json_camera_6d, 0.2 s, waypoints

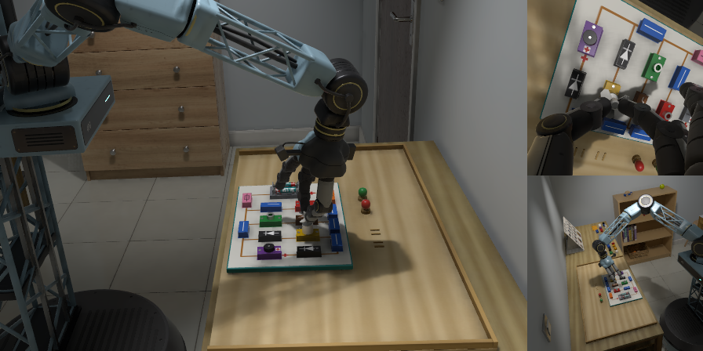R 93 67 1260, -17 83 53, -29 -56 78, 7, tips 0 -17 175, 30 95 176, 0 14 178, -30 96 176. Base. Camera 708, -6 -90 -43
{"arm": {"position": [0.093, 0.067, 1.260], "rotation": [-0.942, 0.016, -0.335, -0.287, -0.556, 0.780], "gripper": 0.007, "thumb": [0.000, -0.017, 0.175], "index": [0.030, 0.095, 0.176], "middle": [0.000, 0.014, 0.178], "ring": [-0.030, 0.096, 0.176]}, "base": [0.000, 0.000, 0.000]}

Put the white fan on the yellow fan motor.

{"arm": {"position": [0.095, 0.074, 1.264], "rotation": [-0.942, 0.017, -0.334, -0.287, -0.556, 0.780], "gripper": 0.000, "thumb": [0.000, 0.003, 0.166], "index": [0.030, 0.095, 0.176], "middle": [0.000, -0.017, 0.163], "ring": [-0.030, 0.095, 0.176]}, "base": [0.000, 0.000, 0.000]}
